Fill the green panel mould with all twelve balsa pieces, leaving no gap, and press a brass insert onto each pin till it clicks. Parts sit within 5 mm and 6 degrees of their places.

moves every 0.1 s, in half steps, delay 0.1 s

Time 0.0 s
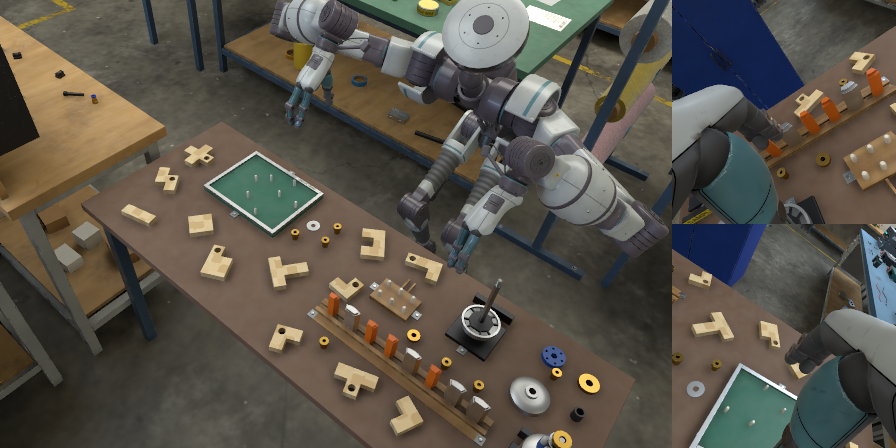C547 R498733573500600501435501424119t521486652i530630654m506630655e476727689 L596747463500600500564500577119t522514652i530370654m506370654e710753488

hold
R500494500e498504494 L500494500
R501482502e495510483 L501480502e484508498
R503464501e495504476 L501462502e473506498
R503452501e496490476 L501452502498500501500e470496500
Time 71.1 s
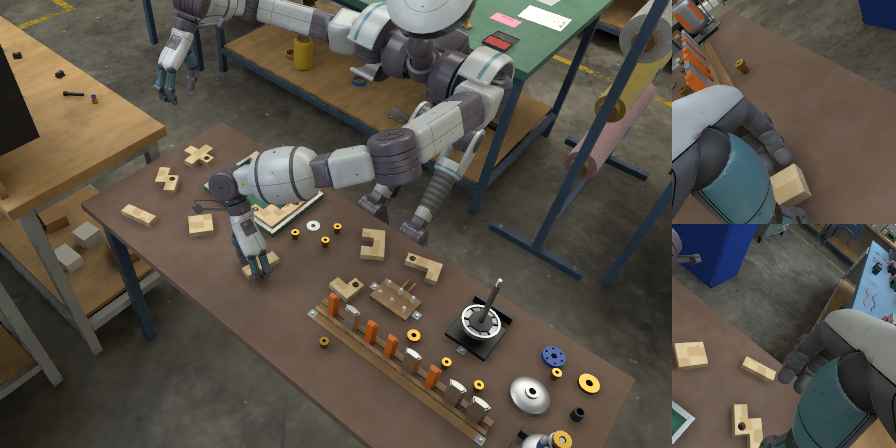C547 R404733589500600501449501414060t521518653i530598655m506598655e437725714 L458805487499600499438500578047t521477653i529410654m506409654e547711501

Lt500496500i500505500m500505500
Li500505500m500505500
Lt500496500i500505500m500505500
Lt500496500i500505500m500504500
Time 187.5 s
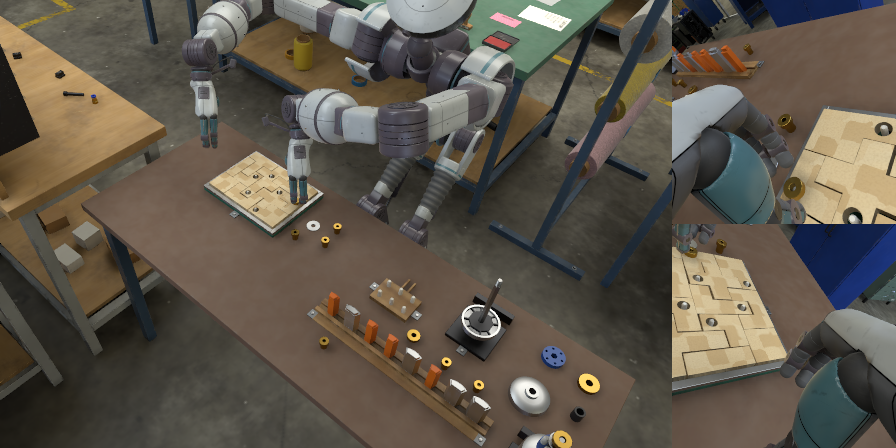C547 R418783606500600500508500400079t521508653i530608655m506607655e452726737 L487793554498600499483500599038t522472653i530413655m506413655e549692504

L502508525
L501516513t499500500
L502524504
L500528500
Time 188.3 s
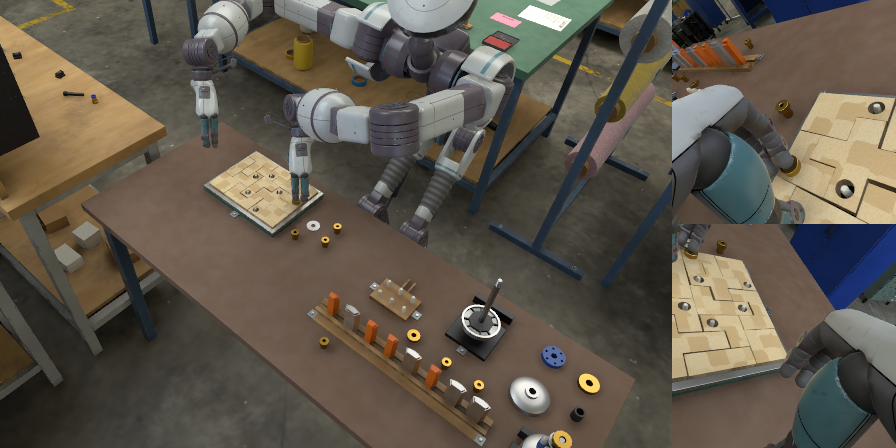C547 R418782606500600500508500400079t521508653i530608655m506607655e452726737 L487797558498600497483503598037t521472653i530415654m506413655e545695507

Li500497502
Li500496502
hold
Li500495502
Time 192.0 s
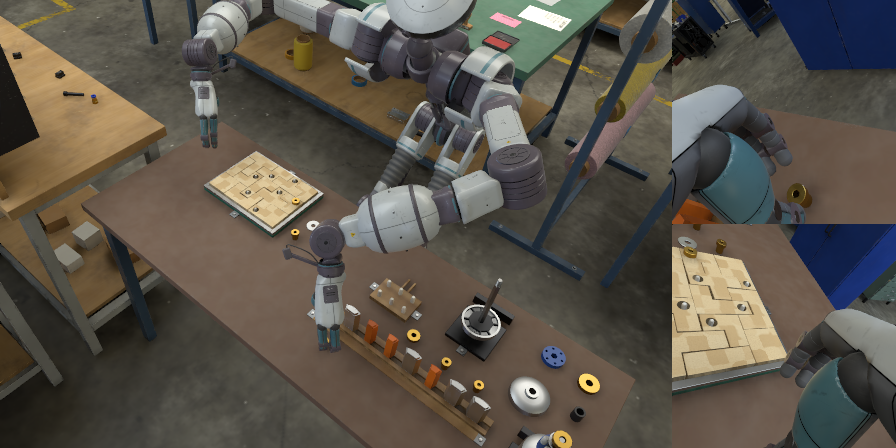C547 R418783606500600500508500400079t521508653i530608655m506607655e452726737 L510795430500600499483501599042t521474653i530411655m505411655e612699475

L499524503t500495500i500505500m500506499
L499534503t500495500i500505500m500506500
L498532501t500495500i500505500m500505500
L498526501t500496500i500505500m500505500
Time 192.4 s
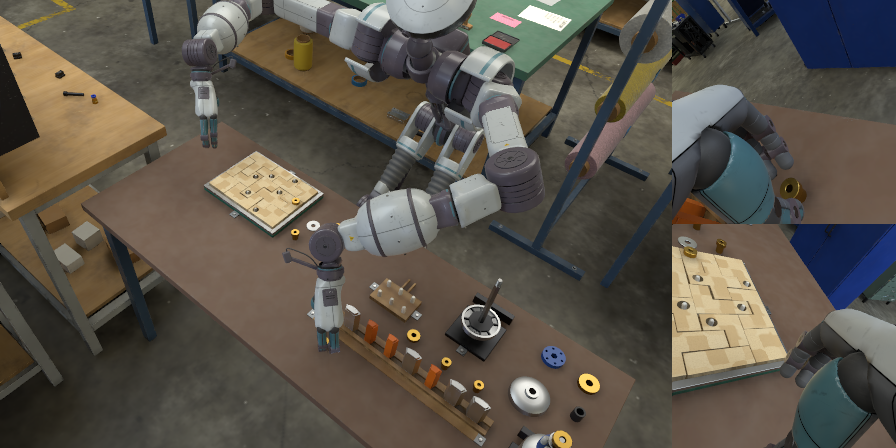C547 R418783606500600500508500400079t521508653i530608655m506607655e452726737 L509800430500600499483501599030t521468653i530417655m506418655e611702474

L500516500t500496500i500505500m500505500
L500508500t500496500i500505500m500505500
Lt500495500i500505500m500505500
Lt500495500i500505500m500505500
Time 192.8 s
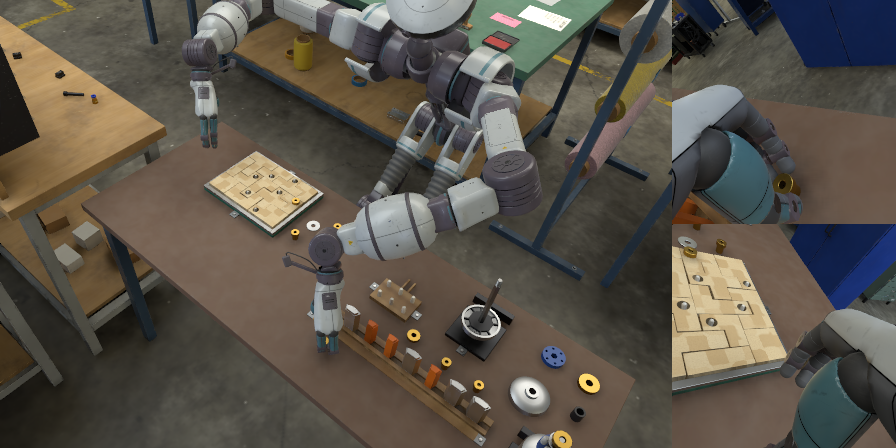C547 R418783606500600500508500400079t521508653i530608655m506607655e452726737 L509802430500600499483501599019t521463653i530423655m505424655e610704474

Lt500500499i500506500m501500500
Lt500497499i500502499m500501499
Lt500493498i500503498m500502498
Lt501491498
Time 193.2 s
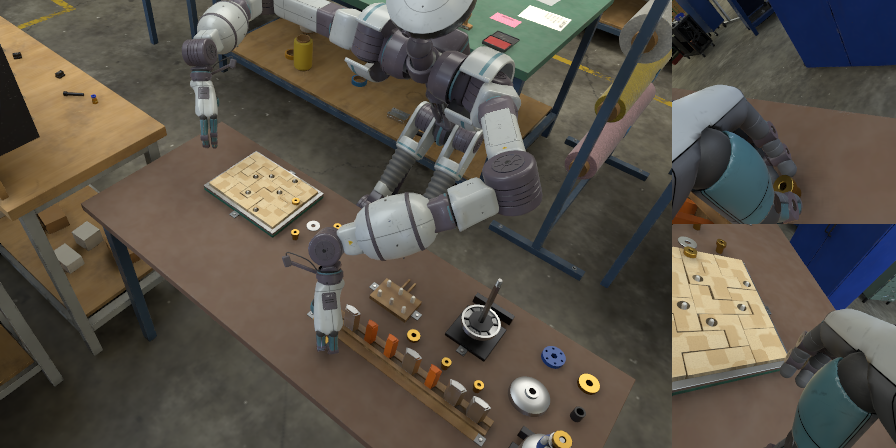C547 R418783606500600500508500400079t521508653i530608655m506607655e452726737 L509803430500600499483501599017t521462653i530425654m506425654e610704474

Lt501493498
hold
Li500504499m500503499
hold
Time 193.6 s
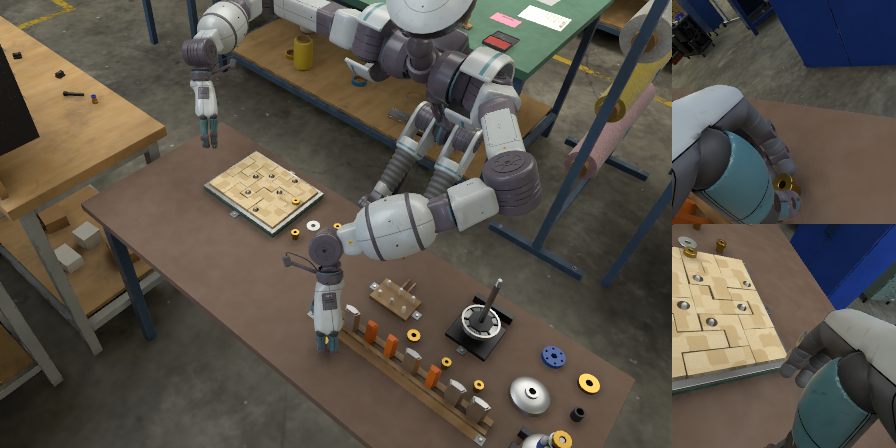C547 R418783606500600500508500400079t521508653i530608655m506607655e452726737 L509803430500600499483501599016t521461653i530425654m505425654e610704474

L500494500
L500484500e501488502
L498466505e502478504
L492448516e502470506
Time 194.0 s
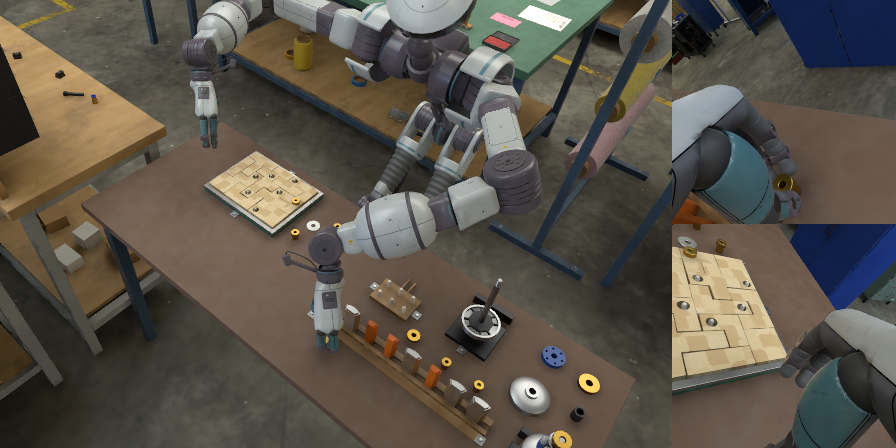C547 R418783606500600500508500400079t521508653i530608655m506607655e452726737 L509799430500600499483501598016t521461653i530425654m505425654e611702474

L481436538t501494499e495462509
L466432566t501493499i499505499e485462511
L456442592t501492498m501503499e469464513
L448454610t501491498i500506498e454470515
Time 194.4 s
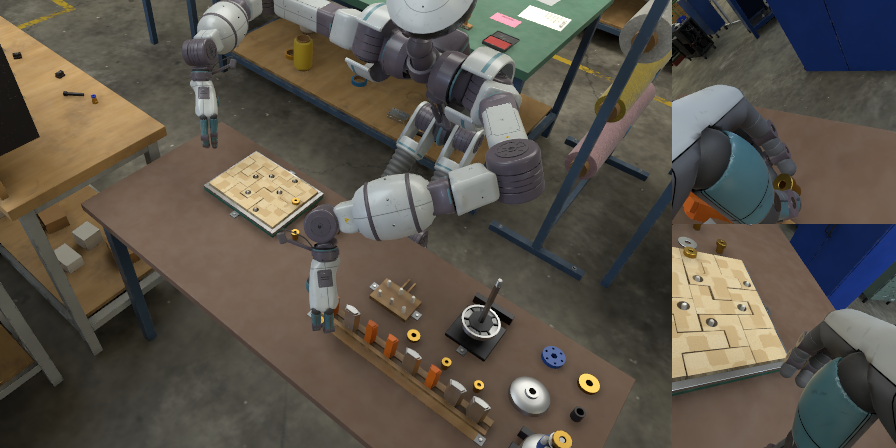C547 R418783606500600500508500400079t521508653i530608655m506607655e452726737 L504787442499600499483501599015t522461653i530425655m505425654e608695476

L445462618e445468518
L442474623e435476520
L442482623e427480523
L440486622e424486525
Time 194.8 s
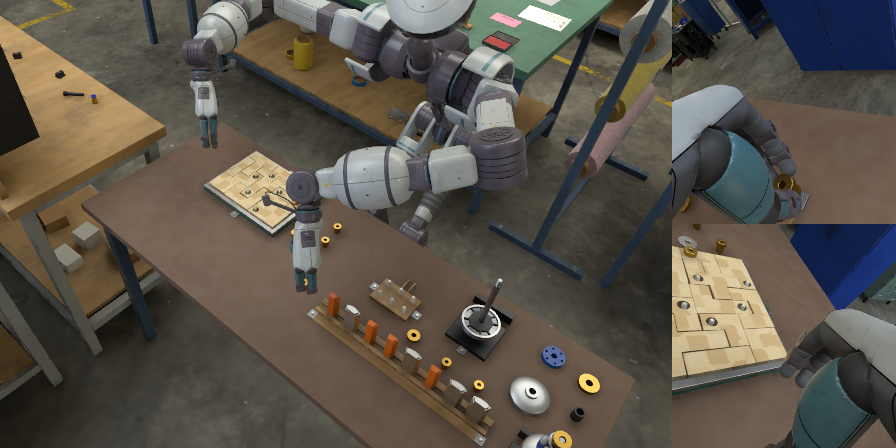C547 R418783606500600500508500400079t521508653i530608655m506607655e452726737 L492781466499600499483501598015t522461653i530426654m506425654e596689480

L440490622e419488529
L441494624e416492532
L441496624e412490538
L442500623e413496540
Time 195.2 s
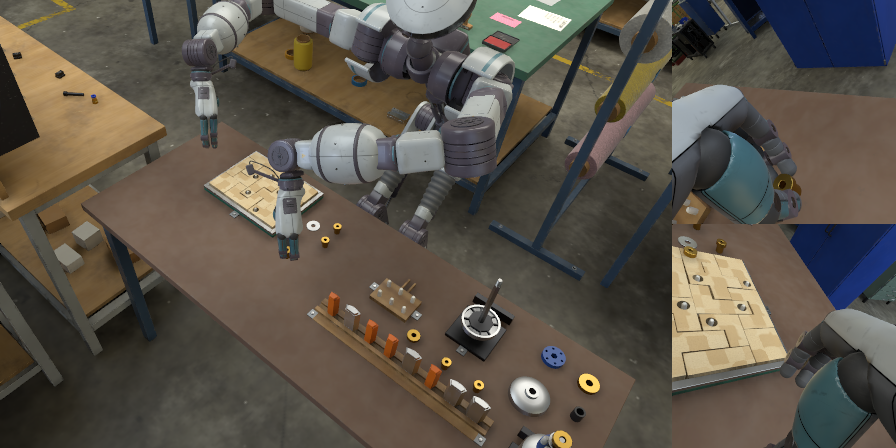C547 R418783606500600500508500400079t521508653i530608655m506607655e452726737 L480780491499600499483501598015t522461653i530426654m506425654e579687486

L442504623e410504544
L442510623e408508549
L440514622e407512553
L441516619e409516557
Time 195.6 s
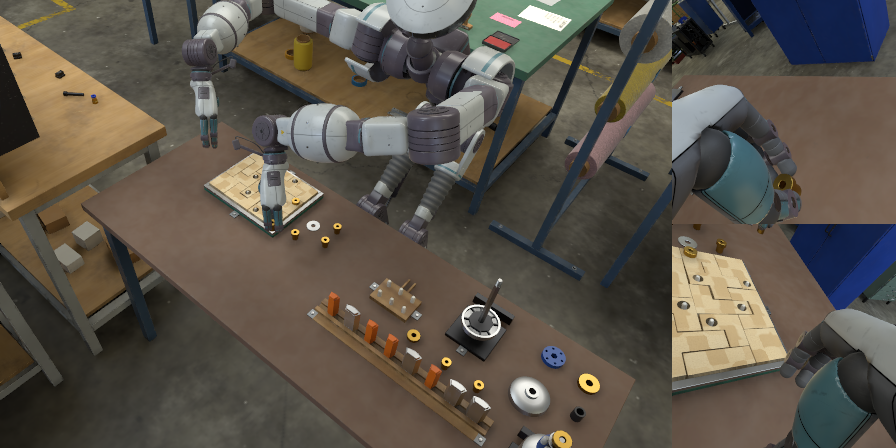C547 R418783606500600500508500400079t521508653i530608655m506607655e452726737 L468781515499600499483501598015t522461653i530426654m506425654e561688496

L445522613e414518559
L451524602
R500500500 L461530583
L469530562
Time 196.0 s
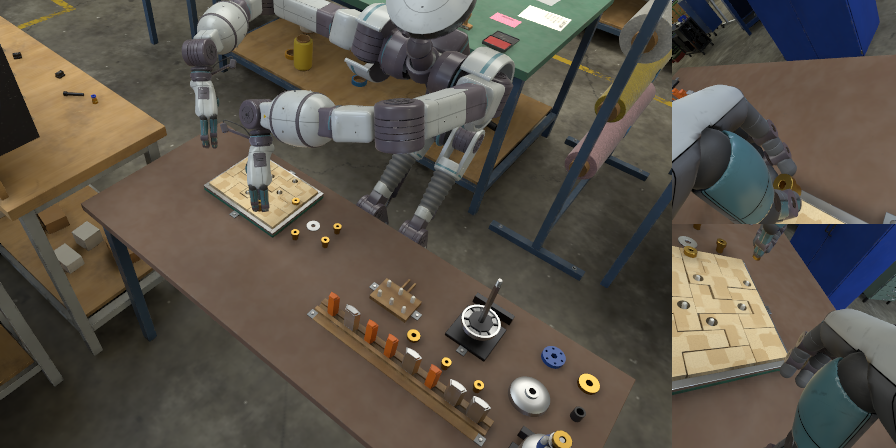C547 R418783606500600500508500400079t521508653i530608655m506607655e452726737 L458786536500600499483501598015t522461653i530426654m506425654e545693508

L482530540
L491526521e483528507
L497516508e493526499
hold
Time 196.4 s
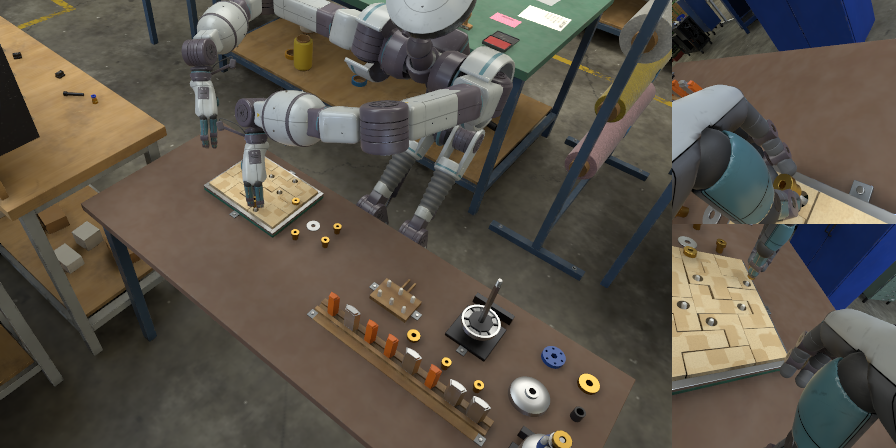C547 R418783606500600500508500400079t521508653i530608655m506607655e452726737 L456791542500600499483501598015t522461653i530426654m506425654e540698510

hold
L500498500
hold
hold
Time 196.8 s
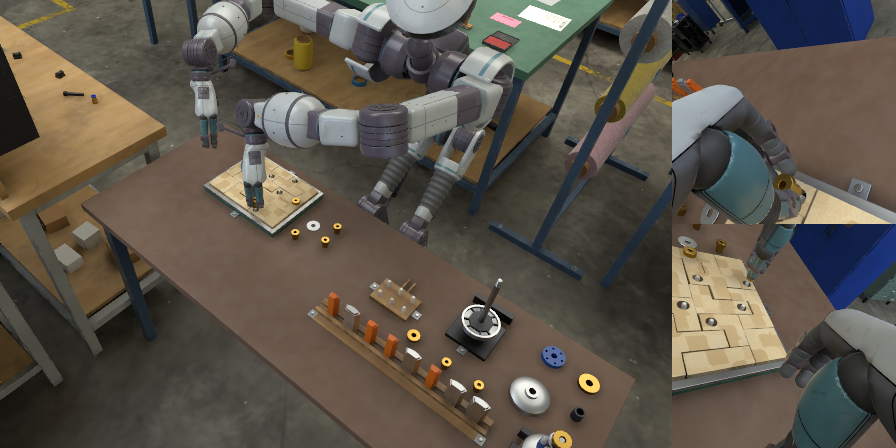C547 R418783606500600500508500400079t521508653i530608655m506607655e452726737 L456791542499600500483500599015t522461653i530426654m506425654e540699510

L501506502499502503500
L503512501497502503500
L503516501497500503500
L502514499
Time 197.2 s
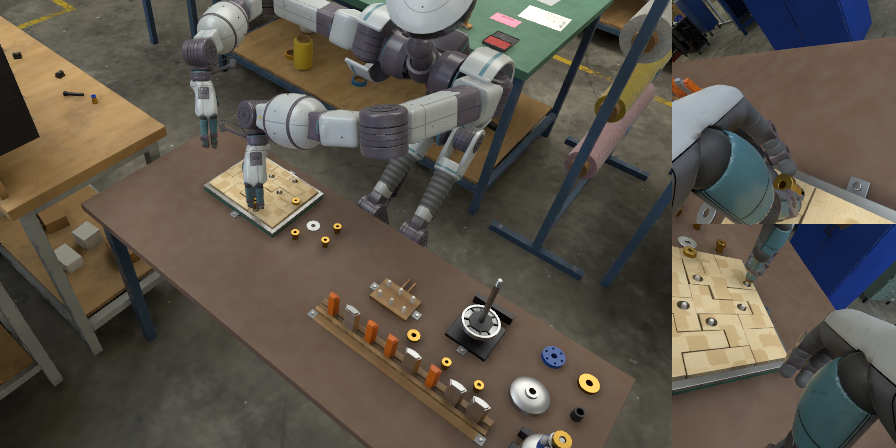C547 R418783606500600500508500400079t521508653i530608655m506607655e452726737 L456793542498600498483501599015t522461653i530426654m506425654e540700510

L500514500
L500516500e500524494
L500516500e500526494
L500514500
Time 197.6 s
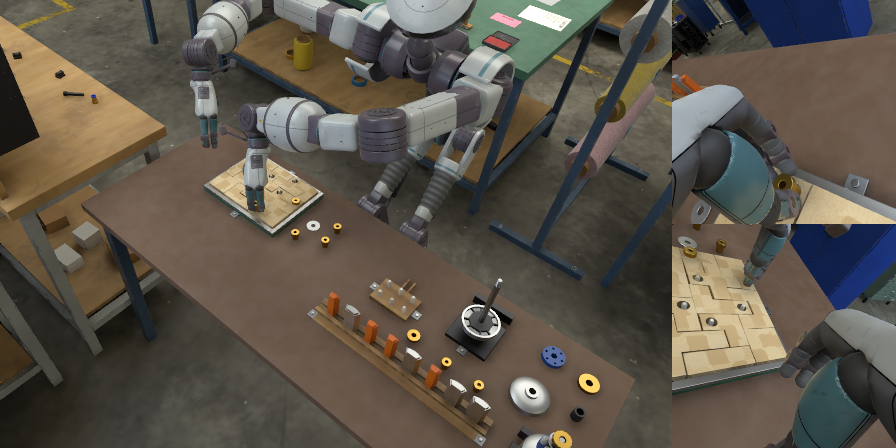C547 R418783606500600500508500400079t521508653i530608655m506607655e452726737 L456796542498600498483501599015t522461653i530426654m506425654e540704509

L500510500
hold
Lt502491498
hold
